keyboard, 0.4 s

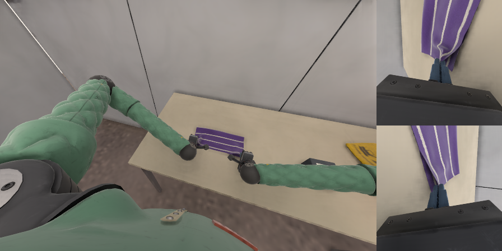R 320 685 358, 23 62 75, 18 -78 59, 2. L 44 685 465, 23 62 75, -18 78 -60, 2. Base. Head 17 49. Camera 717, 0 76 65, 100 0 0

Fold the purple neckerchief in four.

R> f3 s1 L> f2
